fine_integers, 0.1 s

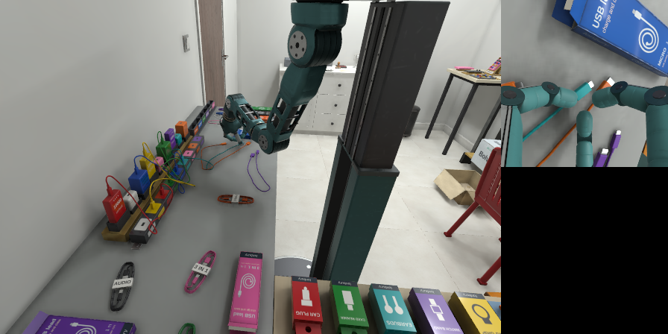R 296 -413 24, -33 -34 -88, -93 28 24, 20, tips 0 -18 137, 16 9 136, -16 9 137. Base. Camera 210 721 580, 3 -85 -53, -100 -4 1
29595,-41339,2387,16322,-20859,887,1971,0,-1794,13680,1581,913,13632,-1582,913,13687,0,0,0

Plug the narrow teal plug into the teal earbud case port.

29705,-41406,2413,16273,-20867,1018,1941,0,-1735,13703,1571,950,13625,-1588,959,13703,-9,0,0
